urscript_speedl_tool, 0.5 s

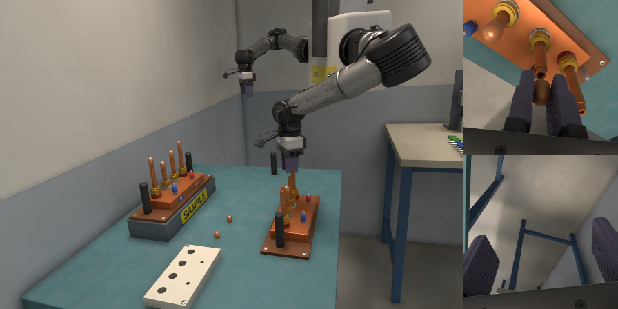R 61 196 1637, 0 100 0, -19 0 98, 94. L 152 347 927, -1 100 0, -19 0 98, 17. Base. Camera 519, -2 30 95, 100 8 0

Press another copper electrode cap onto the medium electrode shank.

speedl(in_tool([0.000, 0.000, 0.000, 0.00, 0.00, 0.00]), a=5) # right
rq_move(0) # right
speedl(in_tool([0.002, -0.001, 0.030, 0.00, 0.00, 0.00]), a=5) # left
rq_move(254) # left
set_base([0.000, 0.000, 0.000])
